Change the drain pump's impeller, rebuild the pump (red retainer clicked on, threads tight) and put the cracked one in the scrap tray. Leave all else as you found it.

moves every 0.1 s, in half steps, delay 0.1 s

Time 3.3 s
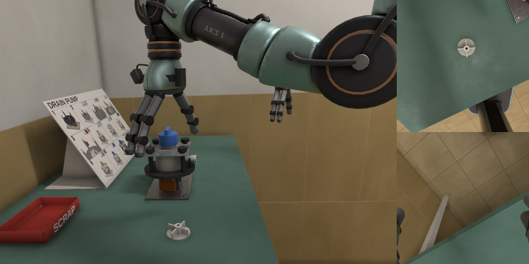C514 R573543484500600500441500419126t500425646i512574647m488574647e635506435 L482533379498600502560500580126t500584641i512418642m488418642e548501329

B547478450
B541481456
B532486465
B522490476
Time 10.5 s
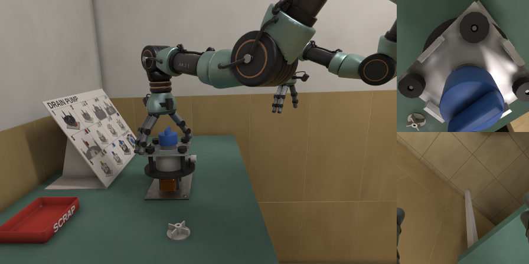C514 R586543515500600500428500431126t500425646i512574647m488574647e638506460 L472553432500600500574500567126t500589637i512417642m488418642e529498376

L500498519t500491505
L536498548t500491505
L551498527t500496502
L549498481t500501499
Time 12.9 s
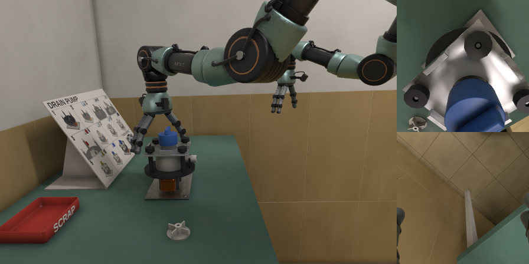C514 R585543515500600500428500431126t500425646i512574647m488574647e639506460 L471553436501600500573500568126t500583641i512418642m488418642e527496378

L549498478t500501499
L555500457t500503499m500508504
L550498453t500503499m500513507
L512500446m500512506
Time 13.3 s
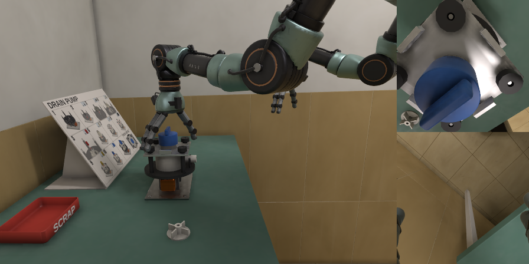C514 R585543515500600500428500431126t500425646i512574647m488574647e639506459 L479553433499600500575501567126t500583641i512408636m488414640e535501376

L464498452i500513507m500503502
L459498491i500506503m500499500
L479500530i500501501
L481500538i500499500
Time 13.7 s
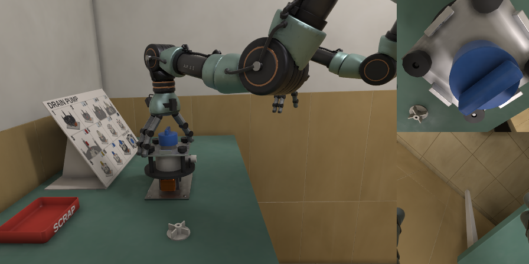C514 R586543515500600500428500431126t500425646i512574647m488574647e639506459 L476553427501600499574500567126t500584640i512419642m488419643e532502371

L467496527m500499499
L463496503t500494503
L468496492t500492504
L500498519
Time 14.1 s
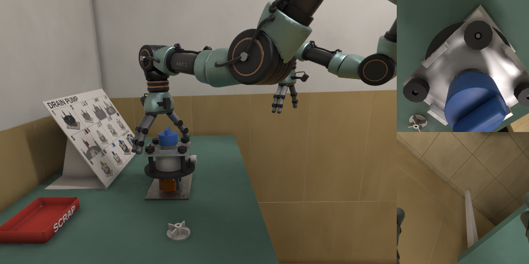C514 R586543516500600500428500431126t500425646i512574647m488574647e639506460 L470553432500600500574500568126t500589637i512418642m488418642e528497376

L538500549t500491505
L551500527t500497502
L549498478t500501500
L556500455t500503499m500508505
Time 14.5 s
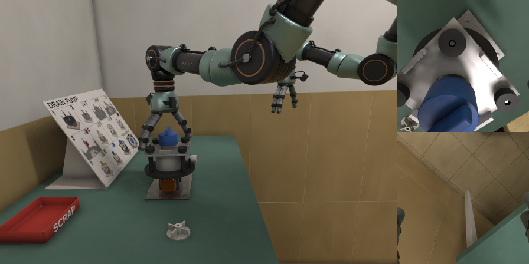C514 R585543515500600500428500431126t500425646i512574647m488574647e639506459 L475553437499600500574500567126t500581642i512418642m488408636e531497381

L548498452m500514508
L510500445t500501499m500513507
L463496454i500513507m500504502
L459498491i500507503m500499499
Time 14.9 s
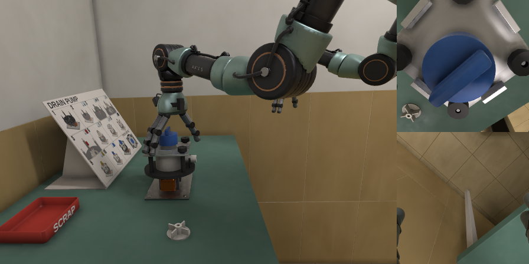C514 R586543515500600500428500431126t500425646i512574647m488574647e639506459 L479553427499600500574500567126t500583641i512415641m488420643e536503372

L478502529i500502501
L481500535m500498499
L466494524i500498499
L463494503t500494504m500499500
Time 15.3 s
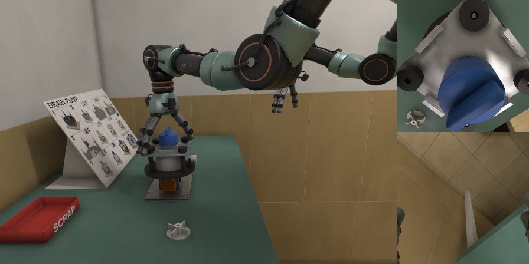C514 R586543515500600500428500431126t500425646i512574647m488574647e639506460 L474553431501600500574499567126t500589637i512418642m488418642e531500375

L469496493t500492505
L502500520t500491505
L535500550t500490505
L551498524t500496502
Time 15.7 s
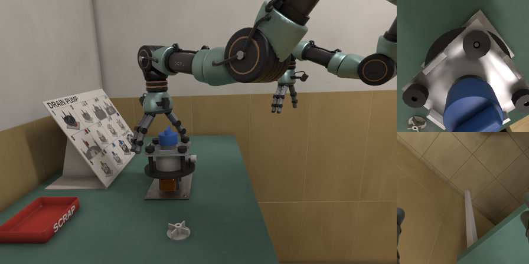C514 R585543515500600500428500431126t500425646i512574647m488574647e639506460 L471553436501600500573500568126t500583641i512417642m488418642e527496378

L549498478t500501499
L556500455t500503498m500508504
L553498453m500514507
L530500455i500507504m500513507
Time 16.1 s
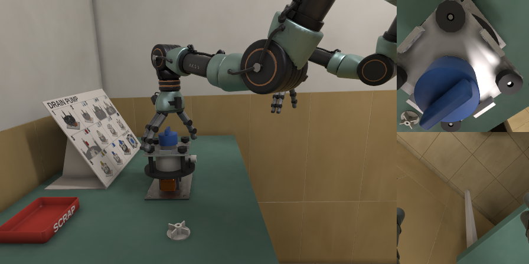C514 R585543515500600500428500431126t500425646i512574647m488574647e639506459 L479553433499600500575501567126t500582641i512407636m488413639e535501376

L499498467t500501500i500513508m500503502
L487498483i500509505m500499500
L491500495i500502501m500497499
Lm500498499
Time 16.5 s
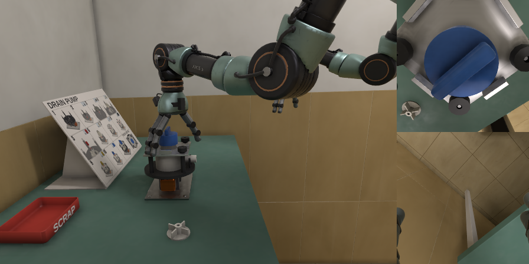C514 R586543515500600500428500431126t500425646i512574647m488574647e639506459 L481553427500600500574500568126t500584641i512419643m488419643e536504371

L500498496
L500496493i500499499
L482496487
L466496486
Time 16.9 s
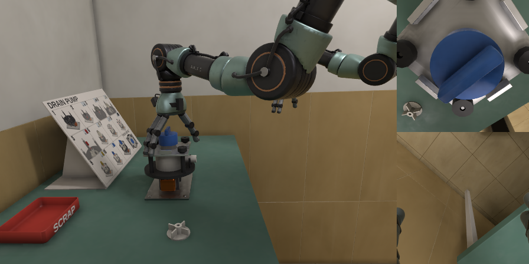C514 R585543515500600500428500431126t500425646i512574647m488574647e639506459 L480553426500600500573500568126t500583641i512418642m488418642e536504370

L473498509
L488500535
L483498539
L467496527
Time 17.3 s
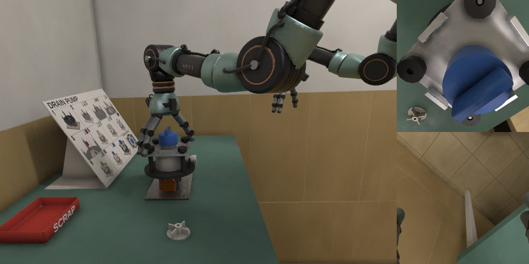C514 R586543514500600500428500431126t500425646i512574647m488574647e638506459 L475553429501600500575499567126t500587639i512418642m488418642e532501373

L459498505t500494503
L466498493t500492504
L502498520t500491505
L538500549t500491505
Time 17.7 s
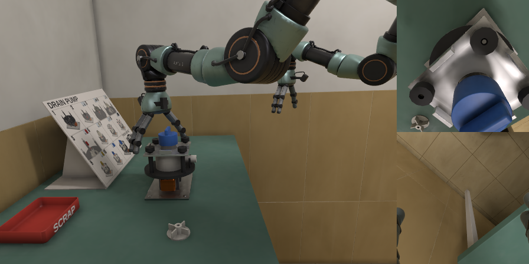C514 R585543516500600500428500431126t500425646i512574647m488574647e638506460 L469553433500600500573500568126t500587638i512418642m488418642e527497377

L552498525t500497502
L549498478t500501499
L555500457t500503499m500508504
L548498452m500513507
